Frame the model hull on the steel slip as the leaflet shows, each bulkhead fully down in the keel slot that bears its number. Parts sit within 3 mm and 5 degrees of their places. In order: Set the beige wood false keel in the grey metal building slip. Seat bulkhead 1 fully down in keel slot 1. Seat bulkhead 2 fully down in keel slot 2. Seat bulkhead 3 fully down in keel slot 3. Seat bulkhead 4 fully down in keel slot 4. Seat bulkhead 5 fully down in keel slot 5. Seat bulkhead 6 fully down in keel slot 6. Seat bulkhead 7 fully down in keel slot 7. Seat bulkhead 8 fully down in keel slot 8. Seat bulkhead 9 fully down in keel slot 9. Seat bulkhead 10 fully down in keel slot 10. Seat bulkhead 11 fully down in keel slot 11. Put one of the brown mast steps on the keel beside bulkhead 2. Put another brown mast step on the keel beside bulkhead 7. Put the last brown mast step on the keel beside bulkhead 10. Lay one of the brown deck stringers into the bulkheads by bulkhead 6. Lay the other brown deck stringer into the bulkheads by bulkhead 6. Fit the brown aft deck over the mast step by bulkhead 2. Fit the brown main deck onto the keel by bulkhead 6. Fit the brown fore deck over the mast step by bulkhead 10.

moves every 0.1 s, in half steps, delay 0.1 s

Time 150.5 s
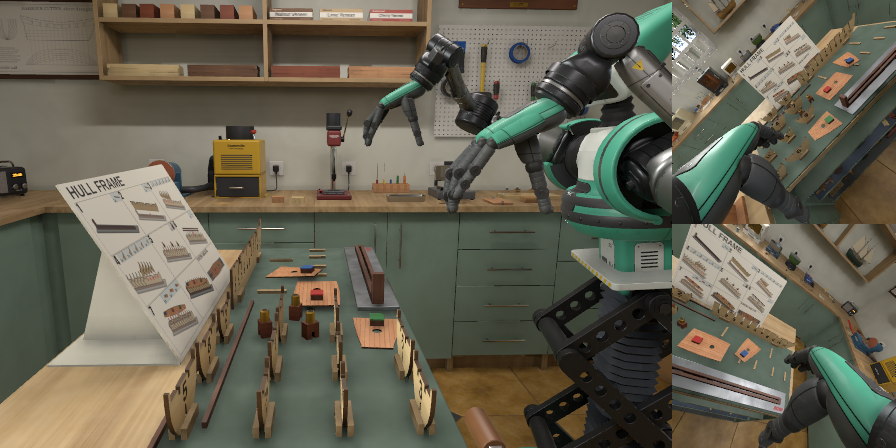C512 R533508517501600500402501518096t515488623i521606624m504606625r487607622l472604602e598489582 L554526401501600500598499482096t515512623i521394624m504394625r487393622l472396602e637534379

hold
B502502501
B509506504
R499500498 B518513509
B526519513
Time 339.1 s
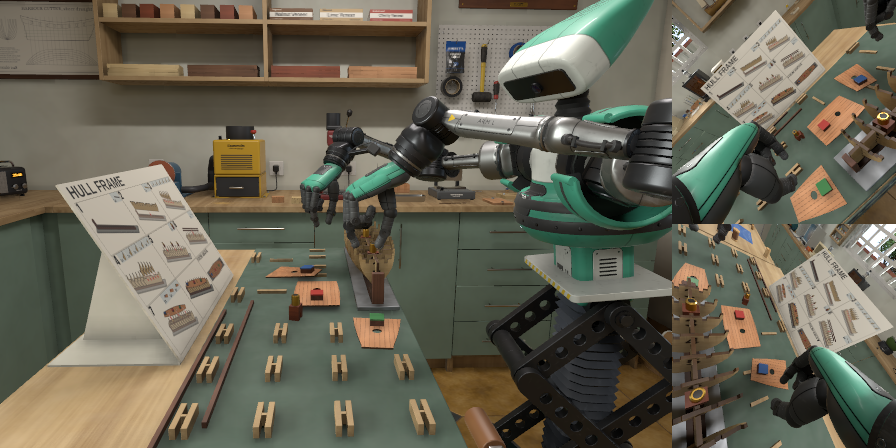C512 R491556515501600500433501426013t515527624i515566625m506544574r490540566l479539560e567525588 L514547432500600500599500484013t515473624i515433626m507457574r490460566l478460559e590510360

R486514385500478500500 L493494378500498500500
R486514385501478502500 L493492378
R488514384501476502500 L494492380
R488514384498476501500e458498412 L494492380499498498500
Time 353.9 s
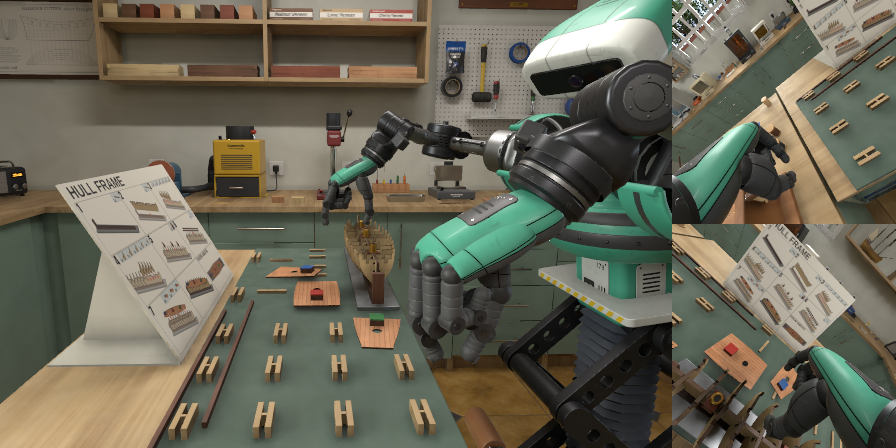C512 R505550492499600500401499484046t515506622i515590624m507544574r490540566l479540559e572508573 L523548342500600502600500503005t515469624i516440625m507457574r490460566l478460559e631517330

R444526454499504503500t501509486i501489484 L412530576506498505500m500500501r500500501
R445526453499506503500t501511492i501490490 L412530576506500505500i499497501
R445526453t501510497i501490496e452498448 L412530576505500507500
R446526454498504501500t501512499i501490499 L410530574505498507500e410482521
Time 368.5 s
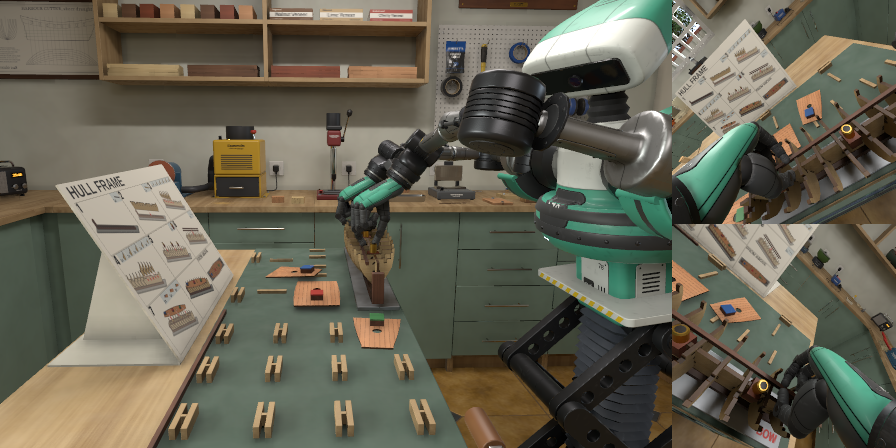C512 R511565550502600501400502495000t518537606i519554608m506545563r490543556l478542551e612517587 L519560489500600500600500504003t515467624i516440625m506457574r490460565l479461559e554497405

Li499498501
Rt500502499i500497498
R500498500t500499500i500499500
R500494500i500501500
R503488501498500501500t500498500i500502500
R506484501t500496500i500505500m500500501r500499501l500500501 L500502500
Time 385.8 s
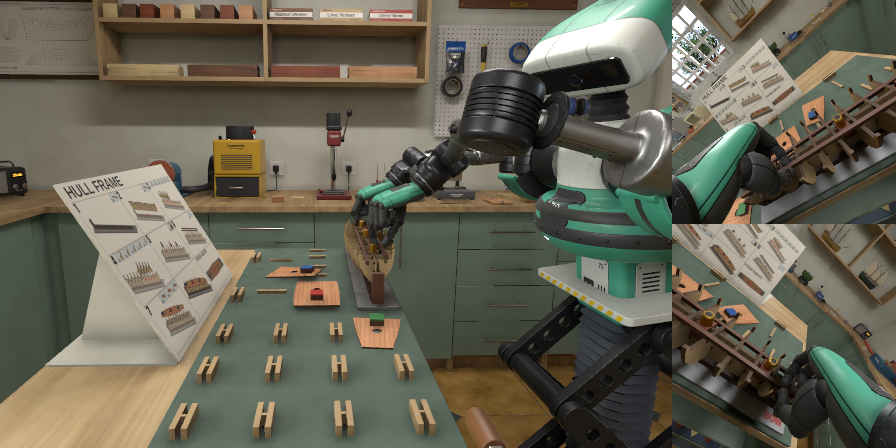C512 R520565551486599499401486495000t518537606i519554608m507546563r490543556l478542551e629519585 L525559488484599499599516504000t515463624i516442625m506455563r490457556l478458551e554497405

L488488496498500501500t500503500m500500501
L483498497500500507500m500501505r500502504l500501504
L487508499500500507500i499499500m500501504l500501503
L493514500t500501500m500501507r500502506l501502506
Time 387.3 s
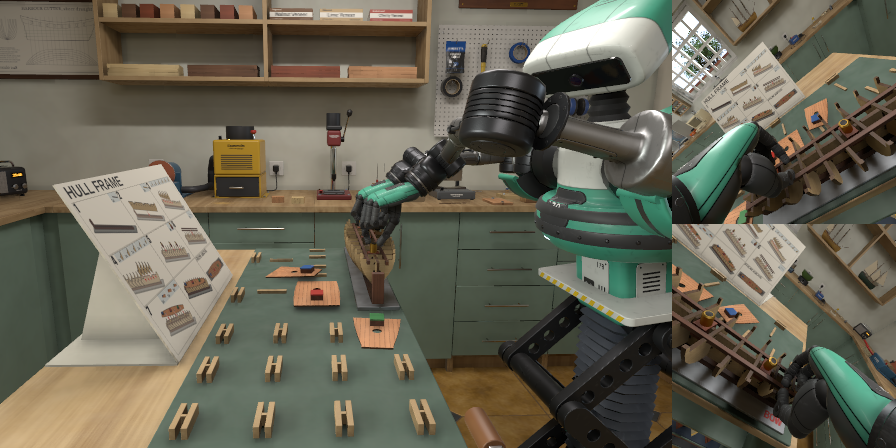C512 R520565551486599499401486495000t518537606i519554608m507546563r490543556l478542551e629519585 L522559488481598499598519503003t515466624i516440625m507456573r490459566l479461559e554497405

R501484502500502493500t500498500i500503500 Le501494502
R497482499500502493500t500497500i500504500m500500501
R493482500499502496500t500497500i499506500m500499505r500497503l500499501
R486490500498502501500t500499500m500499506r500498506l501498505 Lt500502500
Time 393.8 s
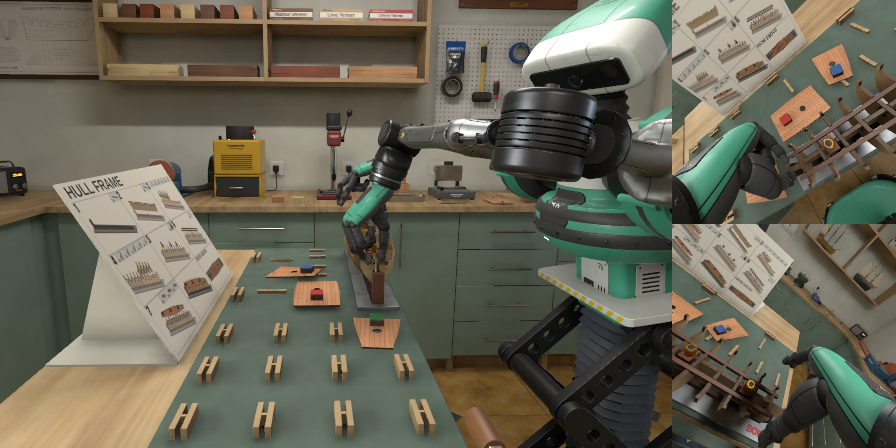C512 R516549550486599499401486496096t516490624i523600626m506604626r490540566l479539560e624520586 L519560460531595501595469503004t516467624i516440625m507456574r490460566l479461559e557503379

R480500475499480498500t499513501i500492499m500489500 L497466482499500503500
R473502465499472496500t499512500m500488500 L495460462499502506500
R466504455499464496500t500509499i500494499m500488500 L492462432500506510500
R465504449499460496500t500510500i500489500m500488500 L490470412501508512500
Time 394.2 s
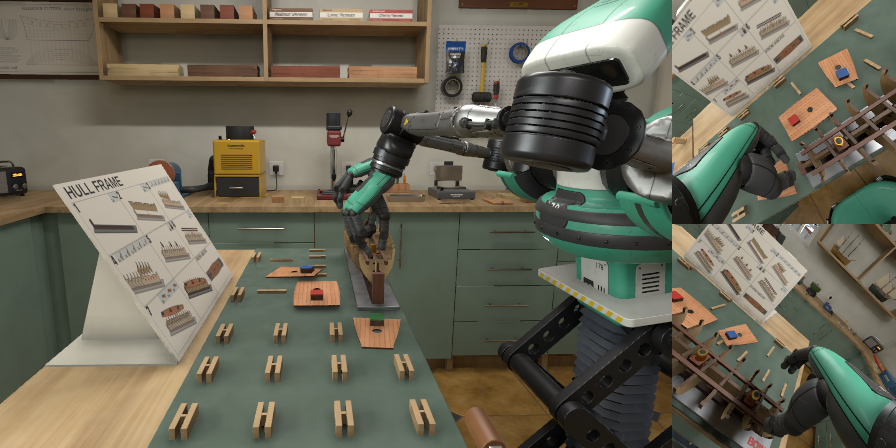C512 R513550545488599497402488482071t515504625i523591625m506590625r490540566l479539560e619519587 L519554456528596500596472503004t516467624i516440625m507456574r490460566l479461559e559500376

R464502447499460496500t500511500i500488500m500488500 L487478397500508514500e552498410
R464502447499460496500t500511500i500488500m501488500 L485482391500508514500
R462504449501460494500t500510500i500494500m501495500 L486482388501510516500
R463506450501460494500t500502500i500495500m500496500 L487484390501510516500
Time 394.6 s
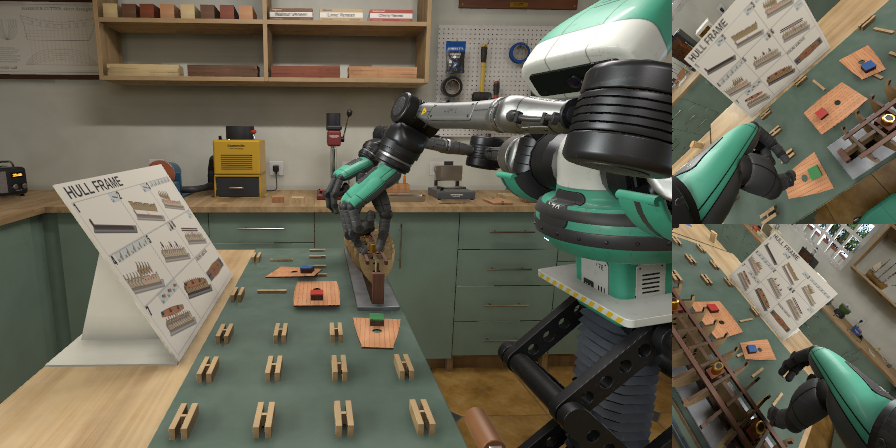C512 R504551533494600494413491452041t515518625i523576625m507574626r490540566l479539560e603516586 L515549432517599500598483496004t516467624i516440625m507456574r490460566l479461559e572501355

R462506449501460494500t500503500i500496500 L487484390500510517500
R462506449499460496500i500498500m500497500 L487484390500508514500e578518434
R462510449501460494500t500507499i500497500m500496499r500500498l500500498 L487484394500508514500e578514444
R463516450501460494500t500501500i500499500m500499500r500500501l500500499 L489486408502508513500e570514457
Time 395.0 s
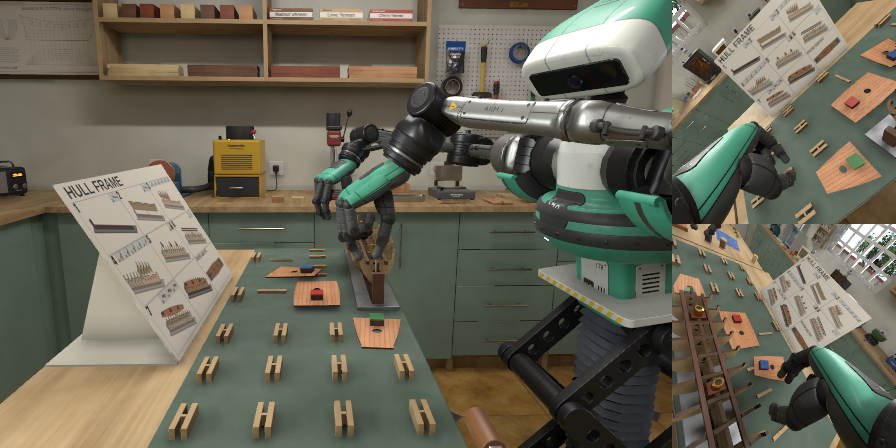C512 R498552524499600493427494432036t515521624i523572625m506571625r490540566l479539560e592514583 L512546413507600500599493490004t516467624i516440625m507456574r490460566l479461559e583504344

R463528450502460496500m500501500r500500501l500500501 L492492432501506512500e551512472
R461542451502460496500l500500501 L495494457
R460558450502460496500 L498498480499502503500
R461566451504462495500
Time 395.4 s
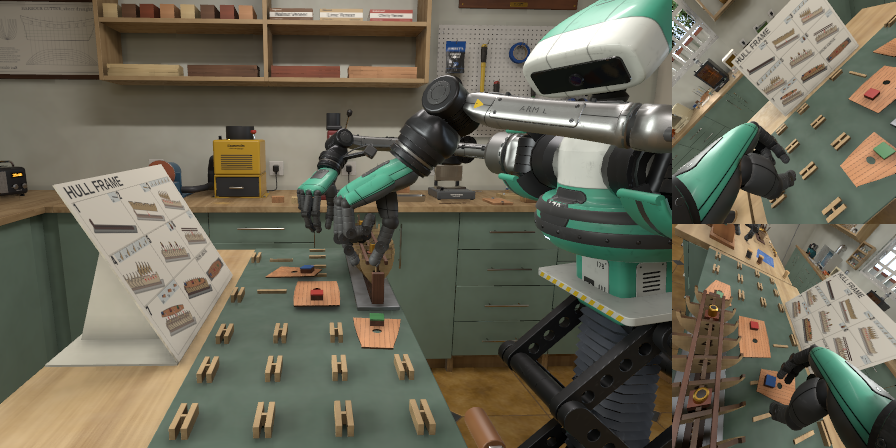C512 R491558514504600495448498414034t515522624i523571625m506572625r490540566l479539560e576513576 L511545401501600500599499487004t516467624i516440625m507456574r490460566l479461559e594506337

R469564458503466498500
R476556468503474501500 L500498500
R486540480503484501500e472508473
R493524490
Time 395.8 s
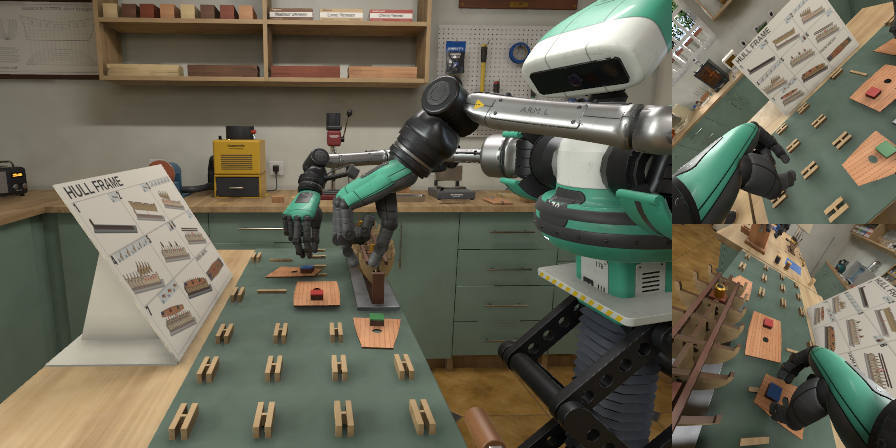C512 R485572506507600498469501405035t515522625i523571625m506572625r490540566l478539560e562517565 L510545401500600500599500486004t516467624i516440625m507456574r490460566l479461559e595507337

R499510498500498500500
hold
hold
R500498500
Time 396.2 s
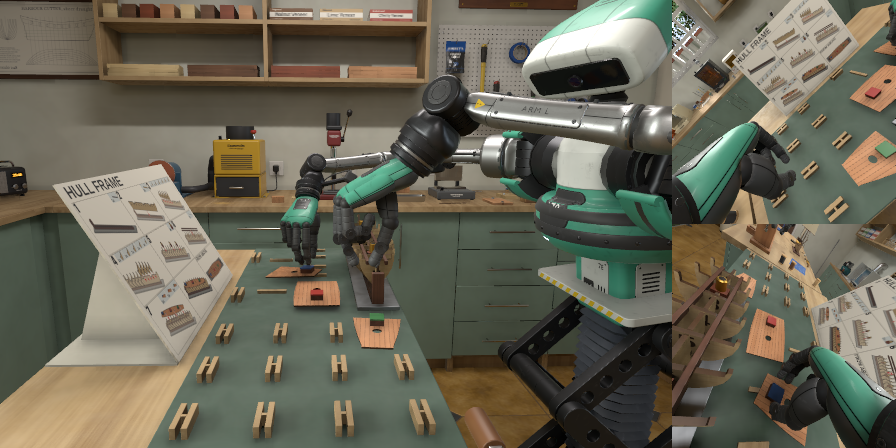C512 R484573506507600498470501405035t515522625i523571625m506572625r490540566l478539560e561517564 L510545401500600500599500486004t516467624i516440625m507456574r490460566l479461559e595507337

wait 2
R497504499
R496510498498500501500
R496520498
R496524498
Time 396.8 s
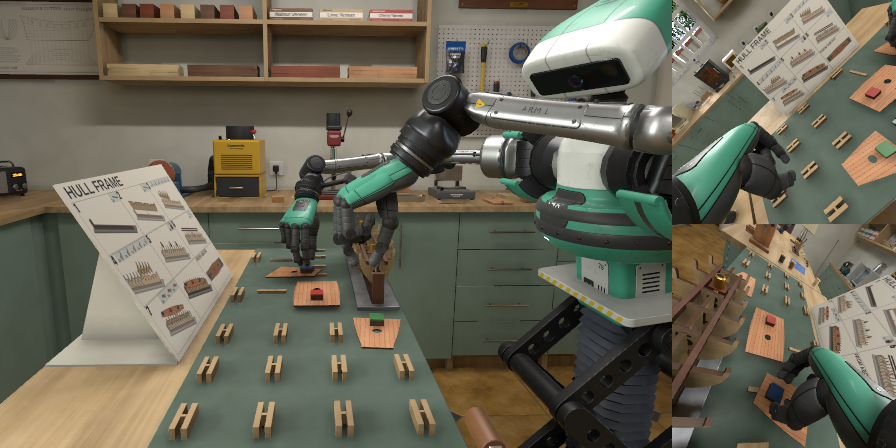C512 R484574506507600498470500405035t515522625i523571625m506572625r490540566l478539560e561518564 L510545401500600500599500486004t516467624i516440625m507456574r490460566l479461559e595507337

R497524499
R497516499
R500510500
hold
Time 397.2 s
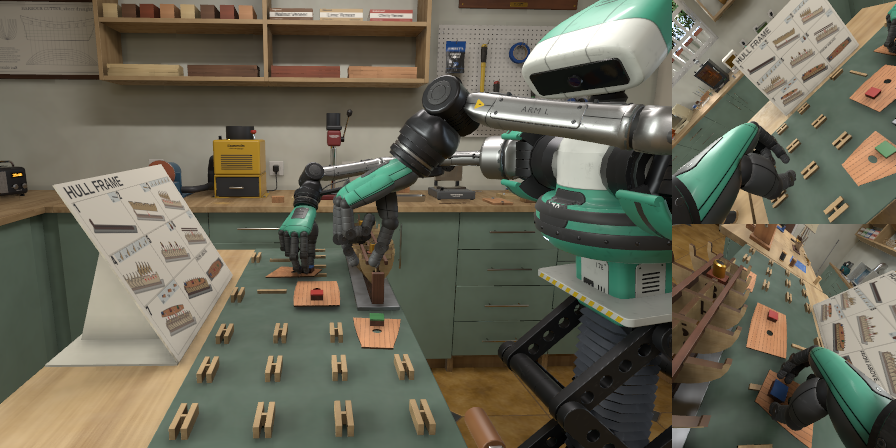C512 R483579505507600498470500405035t515522625i523571625m506572625r490540566l478539560e560520563 L510545401500600500599500486004t516467624i516440625m507456574r490460566l479461559e595507337

hold
hold
Rt500506500i500495500m500495500
hold
Rt500506500i500495500m500495500
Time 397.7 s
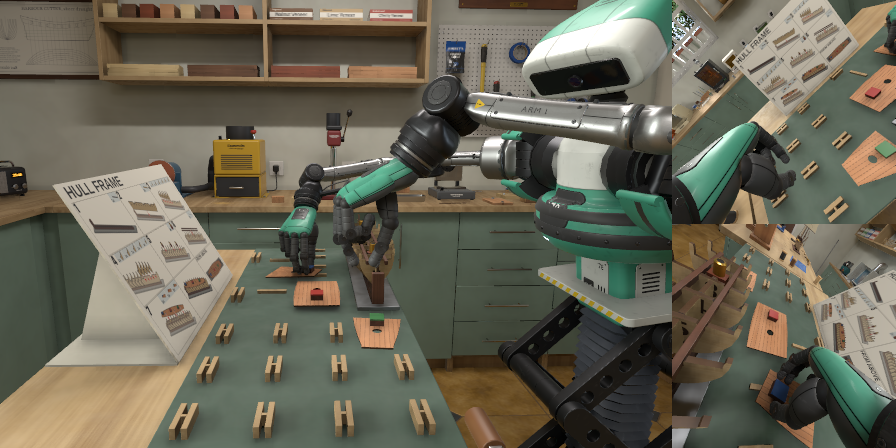C512 R483579505507600498470500405027t515526625i523568625m506568625r490540566l478539560e560520563 L510545401500600500599500486004t516467624i516440625m507456574r490460566l479461559e595507337

Rt500505500i500495500m500495500
Rt500505500i500495500m500495500
Rt500501500i500499500m500499500
Rt501508497i500497498m500497498r500500499l500500499
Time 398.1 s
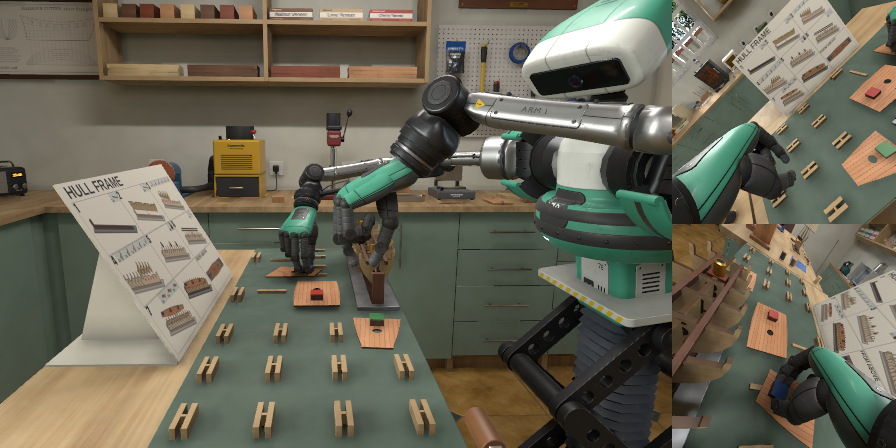C512 R483579505507600498470500405022t515528625i524564626m506565626r490540566l478539560e560520563 L510545401500600500599500486004t516467624i516440625m507456574r490460566l479461559e595507337

Rt501515495i499494498m500495497r500500497l501500497
Rt502518494i499492497m499492496
Ri499492498m499492497r500500497l501501497
R500496500r500500497l501501497
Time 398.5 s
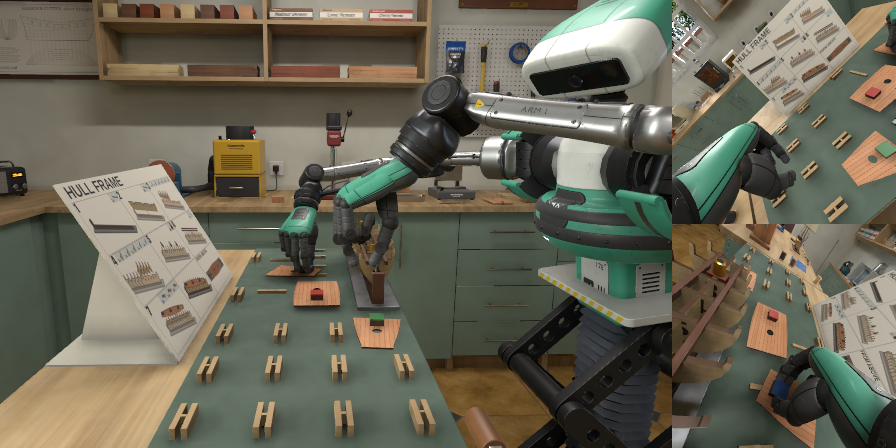C512 R483579506507600498470500405020t515530624i523565625m506565625r490540563l479539557e560520563 L510545401500600500599500486004t516467624i516440625m507456574r490460566l479461559e595507337

R500488500r500500497
R505474497500504500500r500500497l500500498
R510458490500510500500
R519444482498518501500i499491497r500501497l500500498
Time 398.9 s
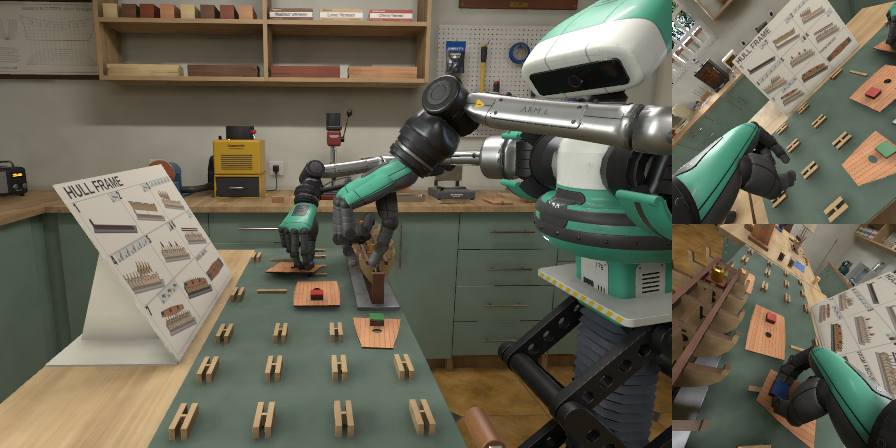C512 R484576505507600498468500405019t515530624i524565625m506565625r490540560l479540554e561519563 L510545401501600500599499486004t516467624i516440625m507456574r490460566l479461559e595507337

R529434472499528503500e531468530
R538432464501536502500e532460529
R542432459501540502500t501516495r500501499l500501499
R542436459500540500500
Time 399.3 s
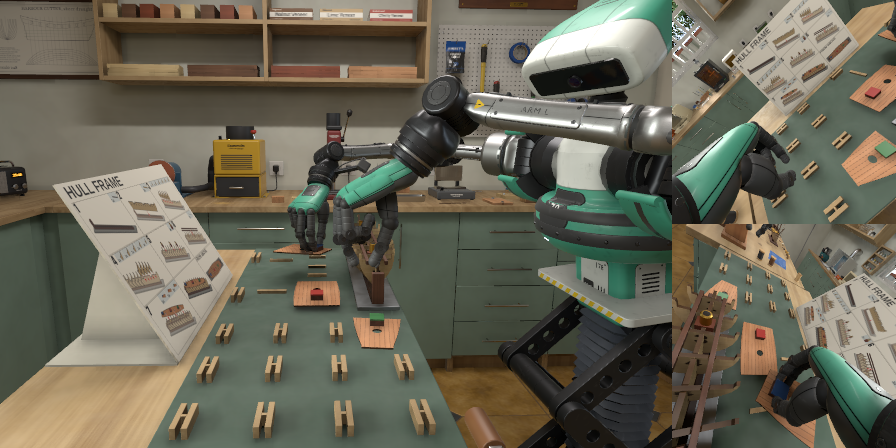C512 R490561498505600497447500415019t515530624i524564625m506564625r490541557l479540552e568511570 L510545401500600500599500486004t516467624i516440625m507456574r490460566l479461559e595507337

R542446459500540500500
R542458459500542500500i499492498r499501499l500501499
R544472458500542500500
R544482458502542499500
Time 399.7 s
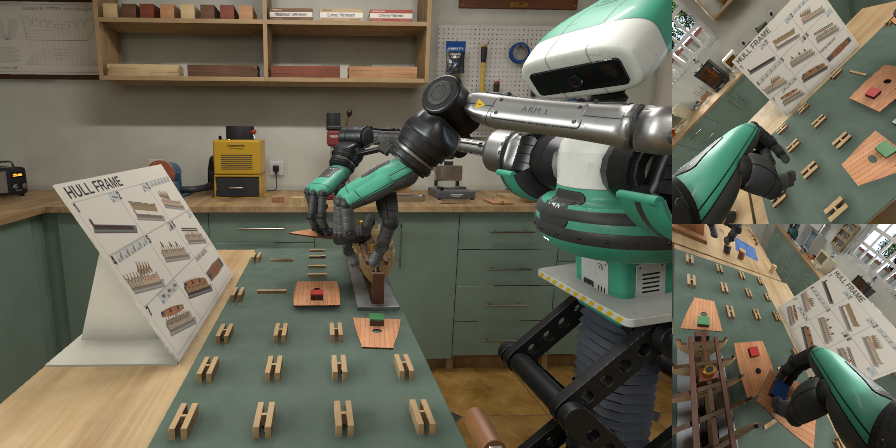C512 R498553491503600496428500431019t515530624i524564625m506565625r490542556l478541551e571508572 L510545401501600500599499486004t516467624i516440625m507456574r490460566l479461559e595507337

R544490458502542499500
R542492459502542499500
R542494459500542500500e484472480
R542492456501540502500e476468473
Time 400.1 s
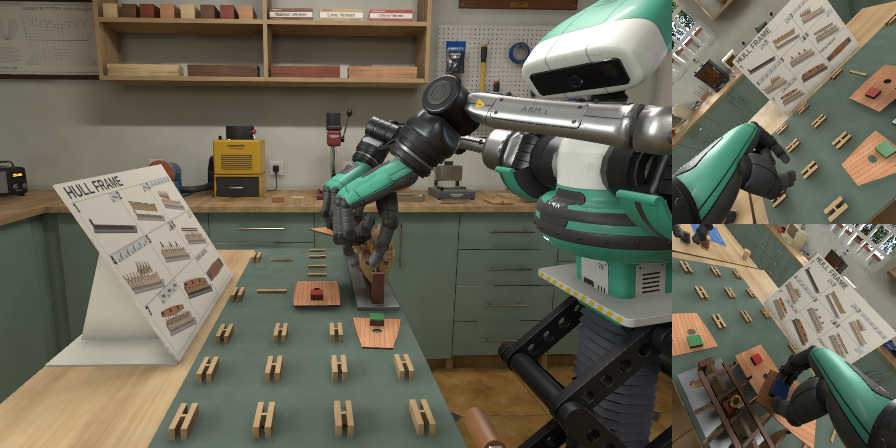C512 R507551482502600497409501458019t515530624i524564625m506565625r490542556l478542551e569503570 L510545401501600500599499486004t516467624i516440625m507456574r490460566l479461559e595507337

R542492456503540501500e468470464
R542494456502540499500
R539494458501540497500
R534498464502536499500
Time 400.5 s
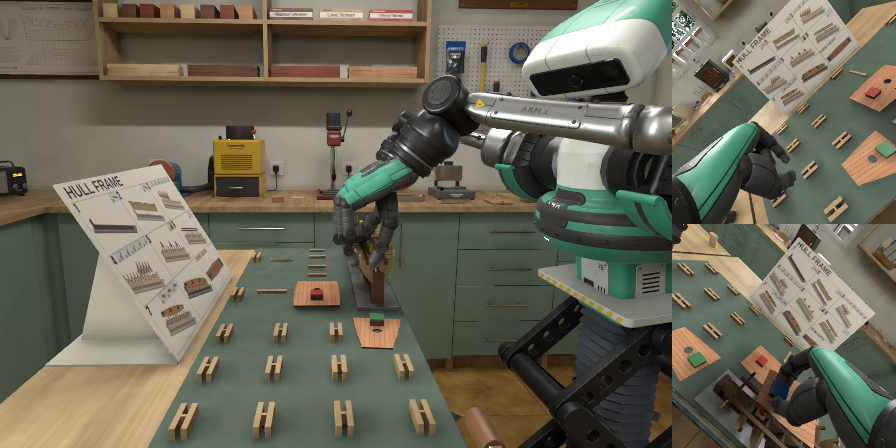C512 R516550474501600497401501484019t515530624i524564625m506565625r490542556l478542551e563498562 L510545401500600500599500486004t516467624i516440625m507456574r490460566l479461559e595507337

R528504473502526499500
R517510483500516500500
R509512492500508500500
R502510499
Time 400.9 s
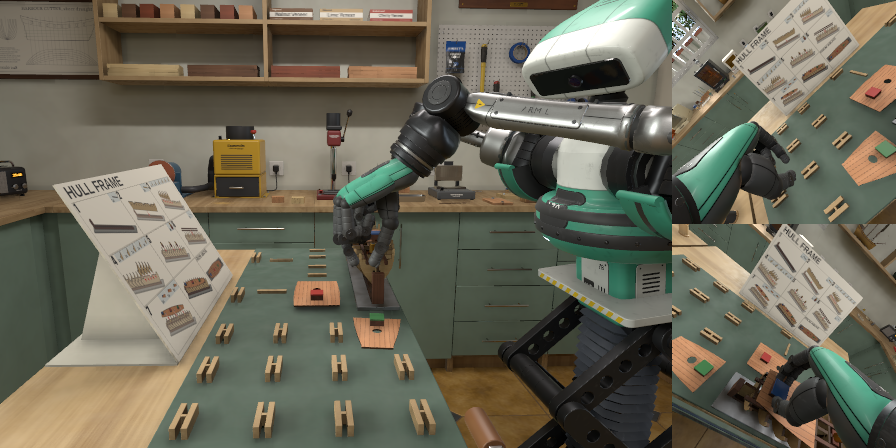C512 R519551470501600498400501497019t515530624i524564625m506565625r490542556l478542551e559496557 L510545400500600500599500486004t516467624i516440625m507456574r490460566l479461559e595507337

hold
hold
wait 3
R500502500
R502506499501498497500
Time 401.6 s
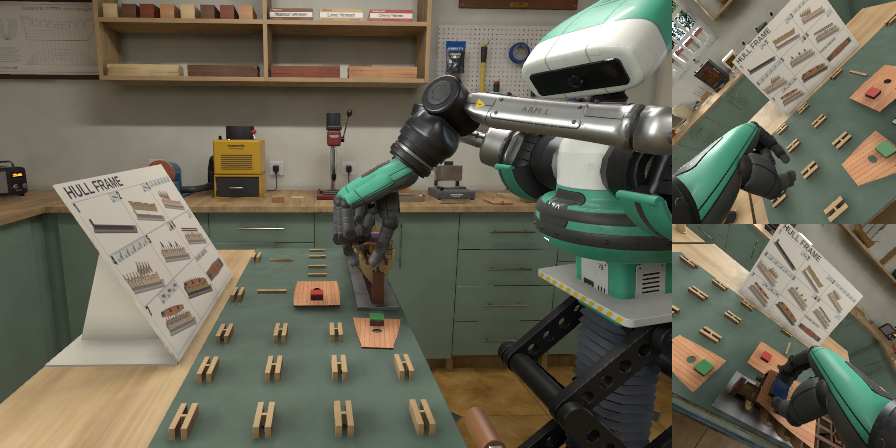C512 R520552470501600498400501498019t515530624i524564625m506565625r490542556l478542551e558496556 L510545401500600500599500486004t516467624i516440625m507456574r490460566l479461559e595507337

R502510499501496497500
R502514499
R500516500
R500518500
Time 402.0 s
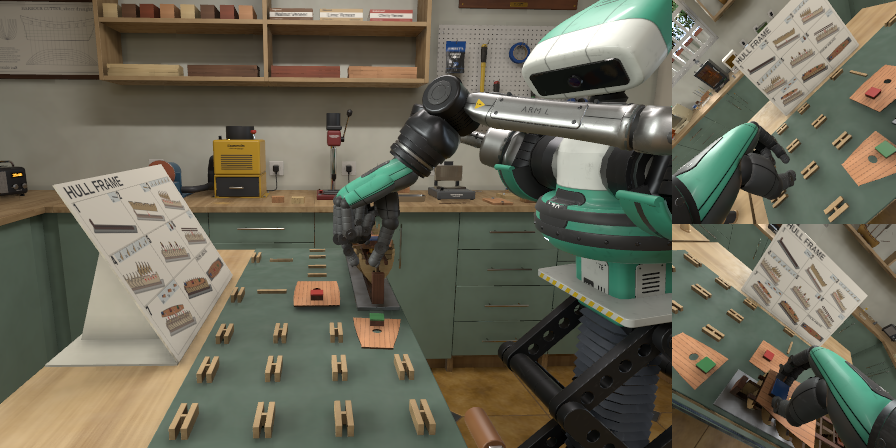C512 R520554470502600498400502496019t515530624i524564625m506565625r490542556l478542551e558498556 L510545401500600500599500486004t516467624i516440625m507456574r490460566l479461559e595507337

R500518500
R500518500
R500514500
R501510502
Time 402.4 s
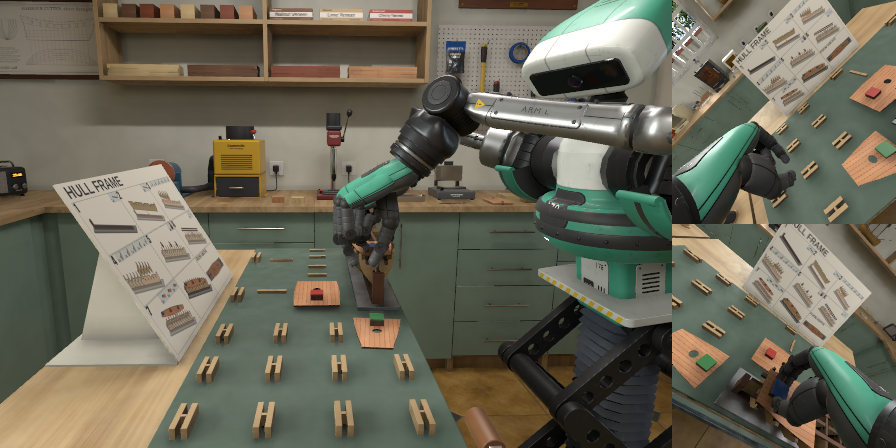C512 R520557470502600498400502496019t515530624i524564625m506565625r490542556l478542551e557499556 L510545401500600500599500486004t516467624i516440625m507456574r490460566l479461559e595507337

hold
hold
R502500499
hold
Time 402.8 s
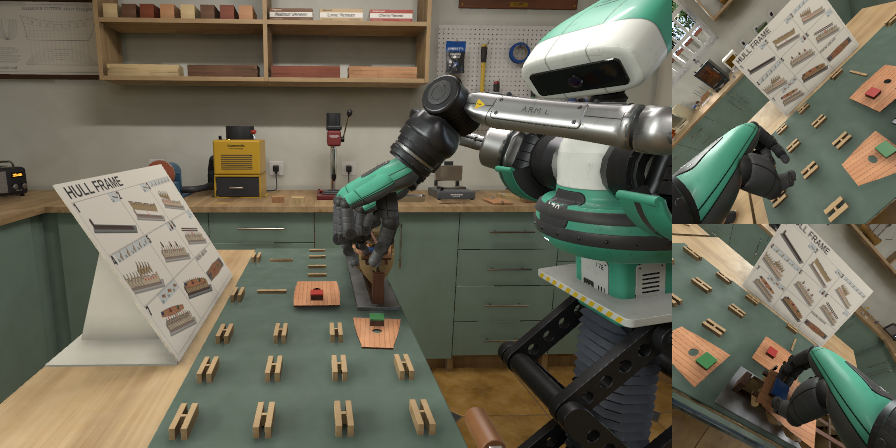C512 R520559470502600498400502496019t515530624i524564625m506565625r490542556l478542551e557499556 L510545401500600500599500486004t516467624i516440625m507456574r490460566l479461559e595507337

hold
R500500500
hold
hold
Ri498491497m500492497r500501499
hold
R502500499
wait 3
Rt500508498i500496499m500496499
Rt501500500i500499500m500499500
Rt500499500i500501500m500501500
Rt500499500i500502500m500502500
R500502500t500499500i500503500m500503500
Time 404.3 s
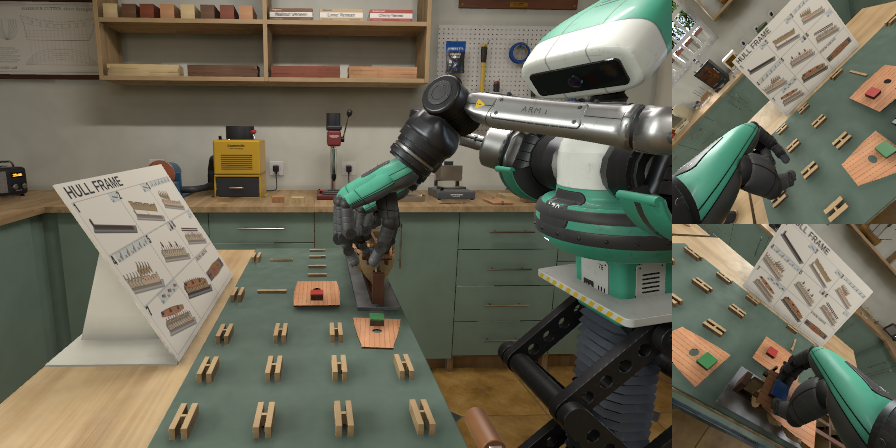C512 R520559470502600498400502496023t515527624i523565625m506565625r490543556l478542551e557499556 L510545401500600500599500486004t516467624i516440625m507456574r490460566l479461559e595507337

Rt500498500i500503500m500503500
Rt500497500i500503500m500503500
Ri500503500m500503500
R500496500e503490501 L501500497
R498486501t500498500 L500500493
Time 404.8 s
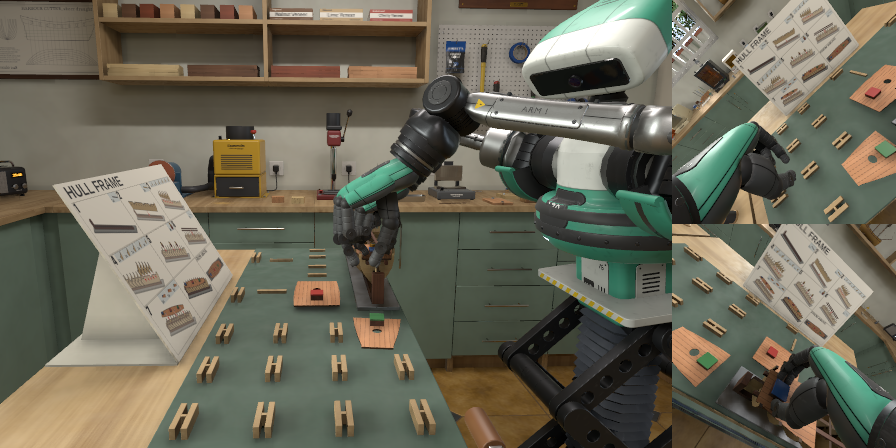C512 R520559470502600498400502496029t515525624i523569625m506569624r490543556l478542551e557499556 L511545400500600500599500486004t516467624i516440625m507456574r490460566l479461559e595507337

R486474497r500499501l500499501 L500498486
R465466492501500502500r500499502 L501498477
R439476486r500498506l501498505 L503500476
R416498480502500503500i501500501m500500501r500499504l501499504 L501500480
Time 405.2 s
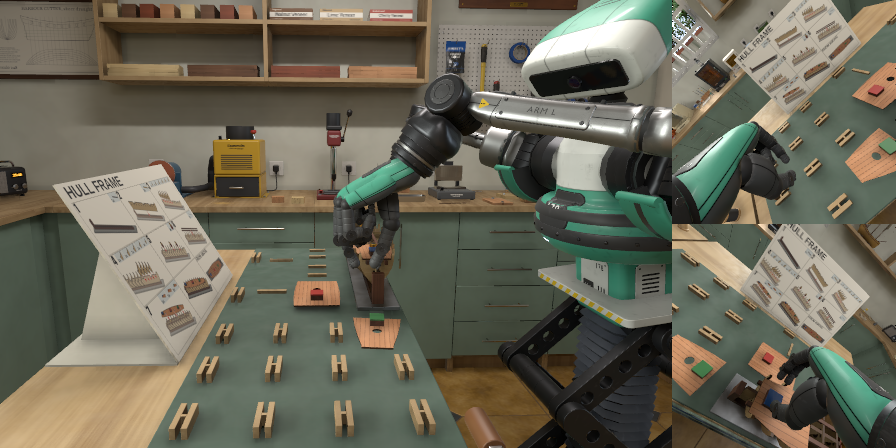C512 R514554468502600499400501496030t515524624i523570625m506570625r490541558l478540553e556497554 L511545397500600500599500486004t516467624i516440625m507456574r490460566l479461559e597508336

R406528477e469508456 L499500488
R410554479502500503500r500498503l501499503
R427572483r500498503
R448580488501502504500r500499503
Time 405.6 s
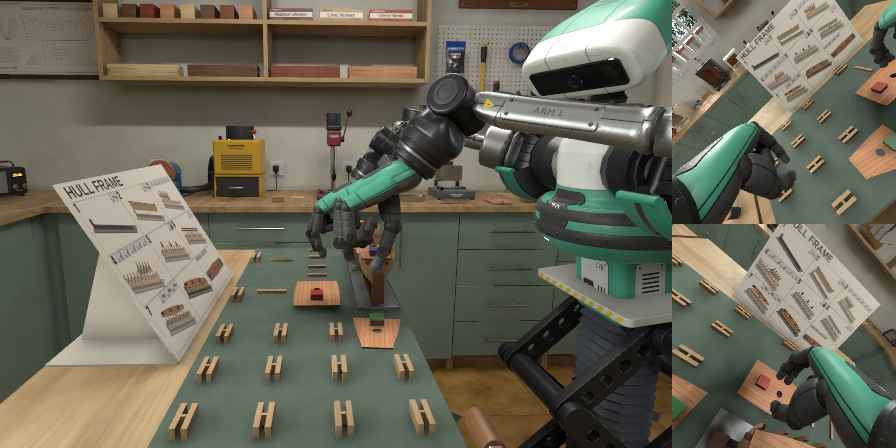C512 R498561464501600500400501496031t515524624i524570626m506570625r490540562l479539557e552499547 L511545395500600500599500486004t516467624i516440625m507456574r490460566l479461559e598508335

R465568492l500500502
R483548497r500501502
R493524497
R499508498
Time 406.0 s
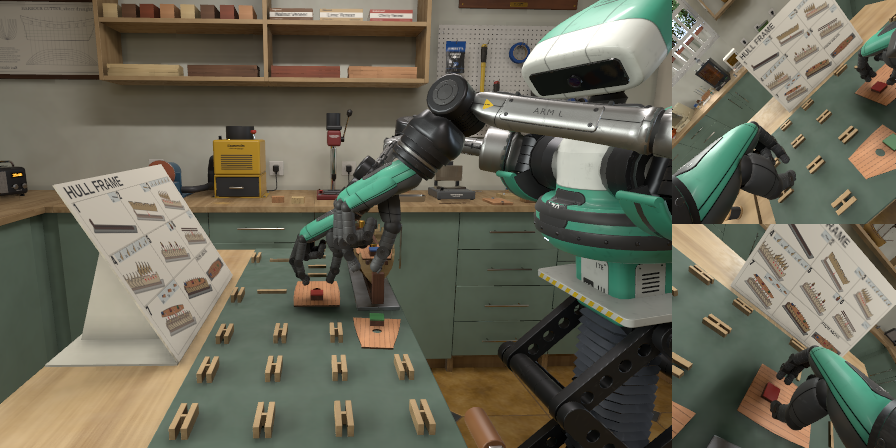C512 R492573463499600501400499497031t515524624i524570626m506570626r490540565l479539559e548505542 L511545395501600500599499486004t516467624i516440625m507456574r490460566l479461559e598508336

R500502500
hold
hold
L500498500
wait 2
R500504500502500499500
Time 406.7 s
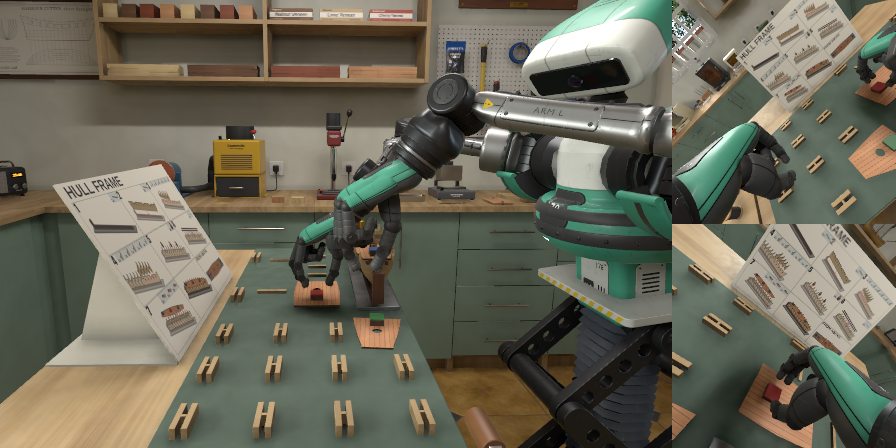C512 R491573463499600500400499497031t515524624i524570626m506570625r490540566l479539559e548506542 L511545395500600500599500486004t516467624i516440625m507456574r490460566l479461559e598508336

R498510501
R498520501
R498526501500498500500
R499524503e499504498
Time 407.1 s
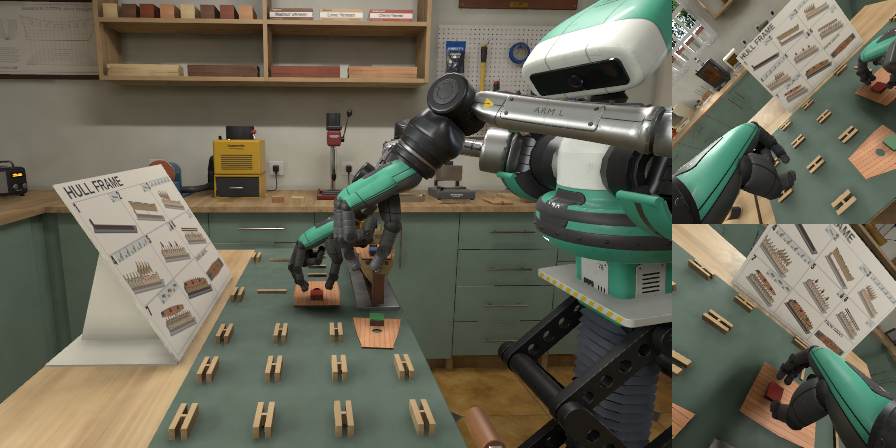C512 R491577463500600501400500496031t515524624i524570626m506570626r490540566l479539559e547508541 L511545395500600500599500486004t516467624i516440625m507456574r490460566l479461559e598508336

R499518503
R500508500
hold
hold
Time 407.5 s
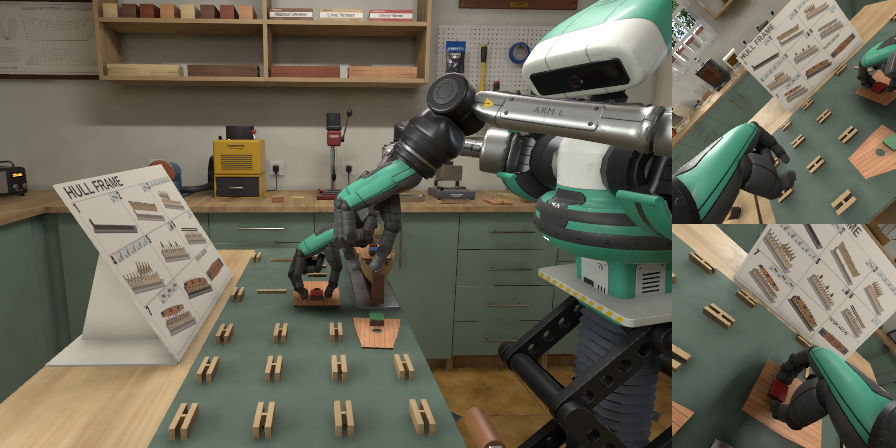C512 R491579463499600501400500496031t515524624i524570626m506570625r490540566l479539559e547508541 L511545395500600500599500486004t516467624i516440625m507456574r490460566l479461559e598508336

hold
Rt500504501i500493500m500495500
hold
Rt500505500i500493500m500494500
Rt500507500i500498500m500494500
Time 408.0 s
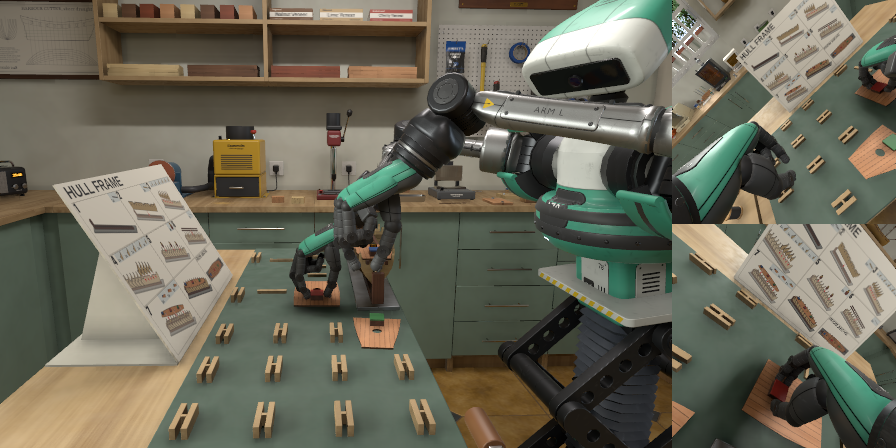C512 R491579463499600501400499496023t515526625i524565626m506566626r490540566l479539559e547508541 L511545395500600500599500486004t516467624i516440625m507456574r490460566l479461559e598508336

Rt500503499i500497499m500499499
Rt501509498i499494498m500497498r500500499
Rt502515495i498491497m500494497r500500497l501501498
Rt502519494i498489497m499492497
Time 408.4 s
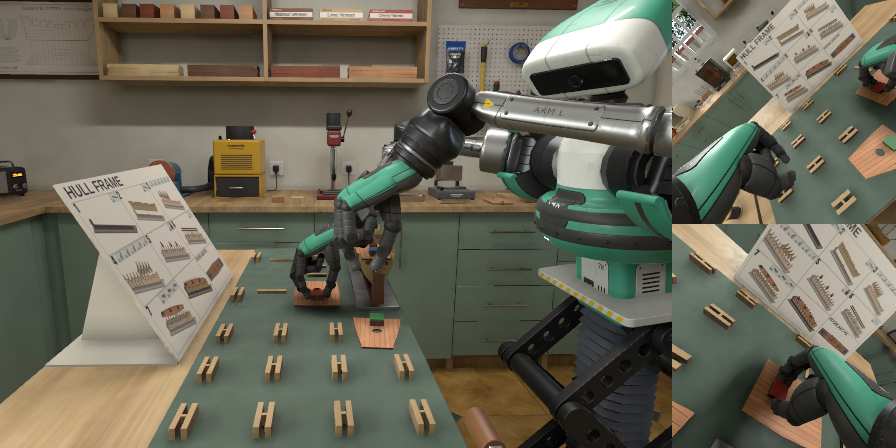C512 R491579463500600501400500496021t515528625i524563626m506564625r490540565l479539559e547508541 L511545395500600500599500486004t516467624i516440625m507456574r490460566l479461559e598508336

R500496500r500500497l501500497
R500490500m499492497r500500497l500500498
R501474502m500492497l500500498
R506452505r500500497l500500498
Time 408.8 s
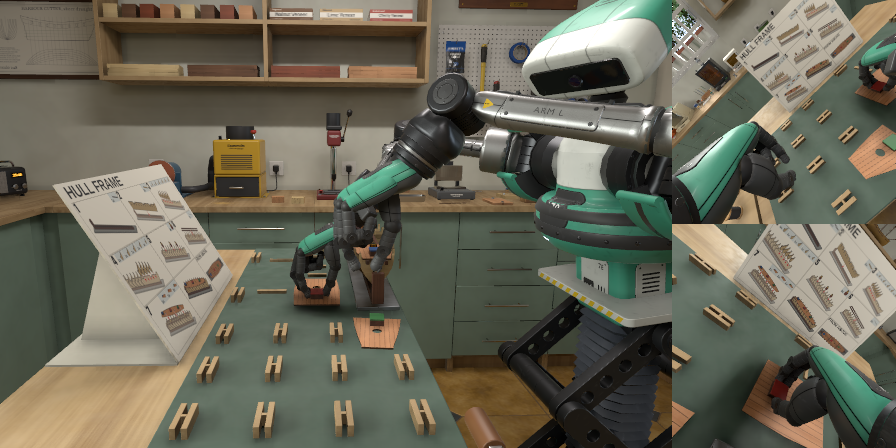C512 R491578463500600501400500496019t515529624i524563626m506564625r490540561l479539556e547508541 L511545395501600500599499486004t516467624i516440625m507456574r490460566l479461559e598508336

R510428510
R513408518r500501497l500501498e518462522
R519406528e526458533
R530414543499500498500e535464547 Le498498501
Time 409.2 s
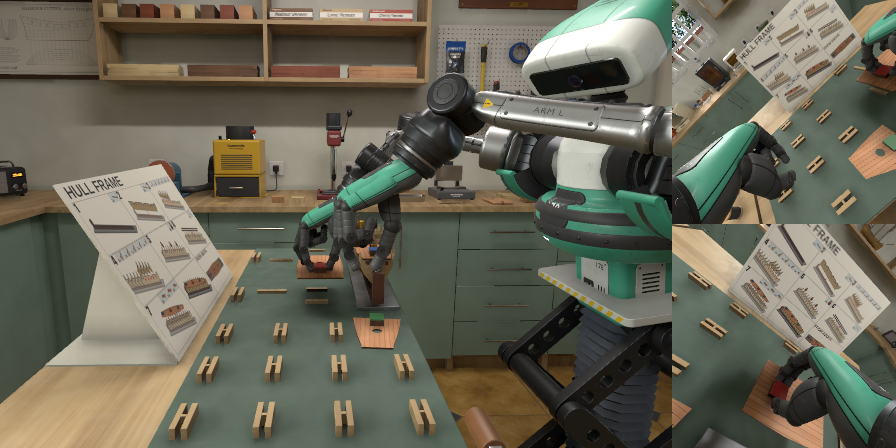C512 R494561466499600501400499496019t515529624i524563626m506564625r490541558l479540553e551500547 L511544395500600500599500486004t516467624i516440625m507456574r490460566l479461559e598508336

R543438558r500501499l500501498
R553460573
R562478586499502498500
R566484591r499501499l500501499
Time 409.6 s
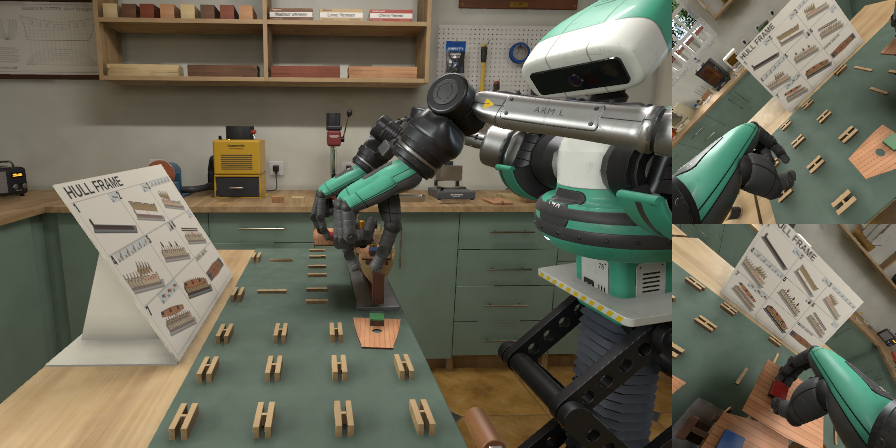C512 R502552478499600500400499496019t515529624i524563626m506564625r490541557l478541551e558498557 L511545395501600500599499486004t516467624i516440625m507456574r490460566l479461559e598508336

R566490591498500497500
R563494588498500497500
R554500574
R542506556
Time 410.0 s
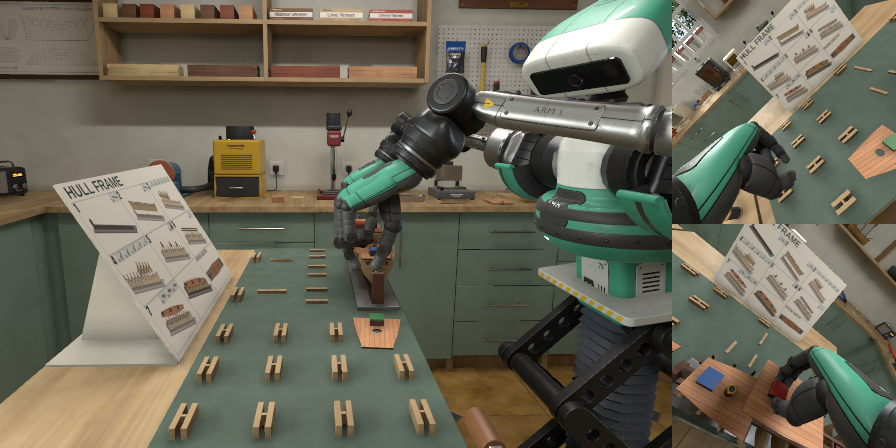C512 R514550495500600498400500497019t515529624i524563626m506564625r490542556l478542551e574503573 L511545395501600500599500486004t516467624i516440625m507456574r490460566l479461559e598508336

R524510535
R511510516
R502508503
hold
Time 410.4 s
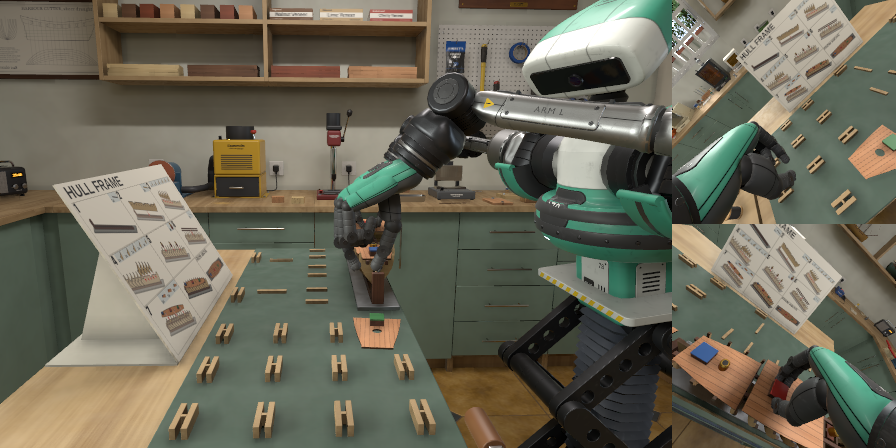C512 R519552502501600498400501497019t515529624i524563626m506564625r490542556l478542551e583507580 L511545395500600500599500486004t516467624i516440625m507456574r490460566l479461559e598508336

hold
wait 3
R498502501
R497506499
R497510499498500501500
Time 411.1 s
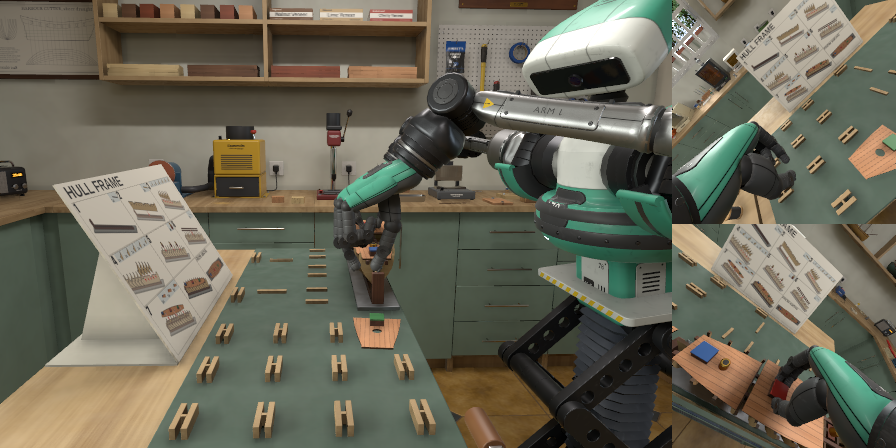C512 R519552501501600498400501497019t515529624i524563626m506564625r490542556l478542551e583507579 L511545395500600500599500486004t516467624i516440625m507456574r490460566l479461559e598508336

R497512499
R500514500
R500516500
R500518500
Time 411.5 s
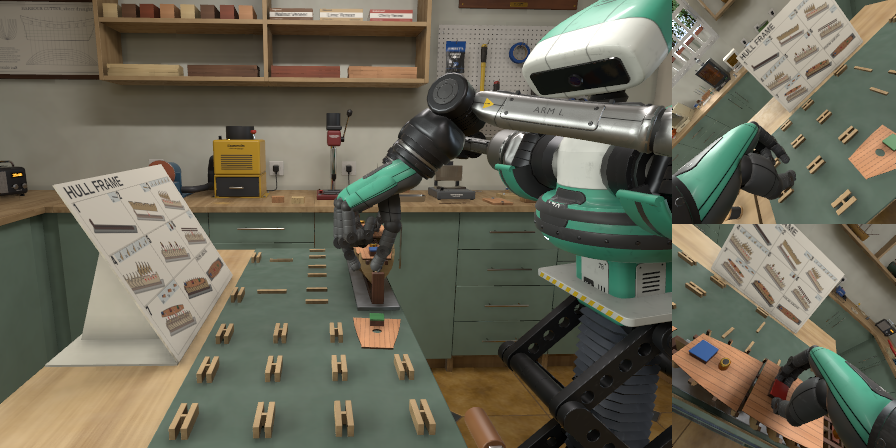C512 R518555501500600498400500497019t515529624i524563626m506564625r490542556l478542551e583508580 L511545395500600500599500486004t516467624i516440625m507456574r490460566l479461559e598508336

R500520500
R500516500
R503510501
hold
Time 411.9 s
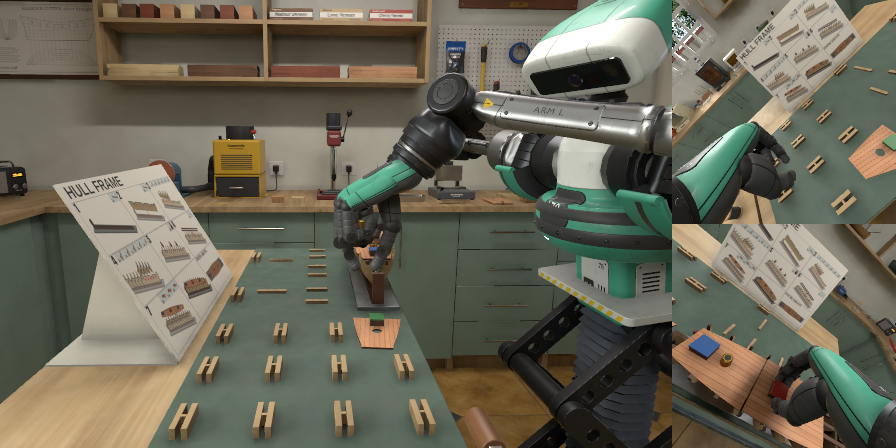C512 R518559501501600497400501497019t515529624i524563626m506564625r490542556l478542551e583509580 L511545395500600500599500486004t516467624i516440625m507456574r490460566l479461559e598508336

hold
R500502500
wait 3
Rt500509498i499494499m500496499
Rt499500500i500499500m500499500
Rt500499500i500501500m500501500
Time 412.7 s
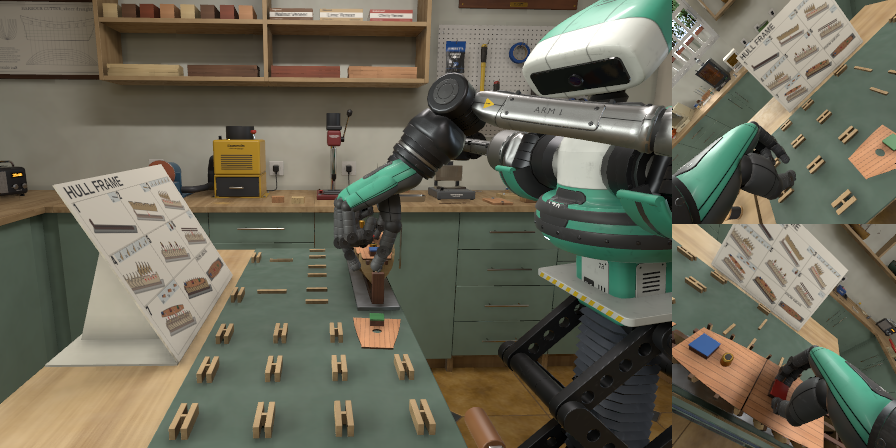C512 R518559501500600497400500497021t514527625i524563626m506564626r490542556l478542551e583509580 L511545395500600500599500486004t516467624i516440625m507456574r490460566l479461559e598508336

Rt500499500i500502500m500502500
Rt500499500i500503500m500503500
Rt500497500i500503500m500503500
Rt501495500i500508500m500505500r500500503l501498503
Rt501494500i500508499r500499504l500499503
